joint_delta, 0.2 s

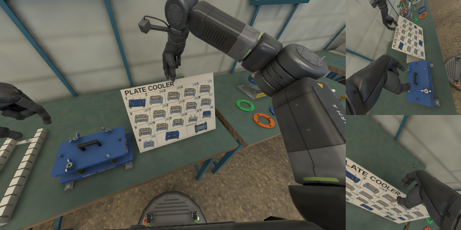R joints 104 14 -77 73 82 -92 41, 535 -16 281, -26 -8 -96, 92 28 -27, 32, tips 15 24 124, 23 71 125, 6 71 125, -10 40 66, -21 39 60. L joints 113 96 -68 127 121 -88 -6, 267 328 312, 0 0 -100, -70 72 0, 25, tips 15 -19 125, 15 -75 126, 6 -43 74, -10 -40 66, -22 -39 59. Torso joints 297. Base. Head -3 46. Camera 90 -1 536, 67 -3 -75, -5 -100 0

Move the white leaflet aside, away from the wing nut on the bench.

R480515496537489510519494t500502500i500496500m500496500r500500499l500500499 Lt500499500i500501500m500500500r500500500l500500500
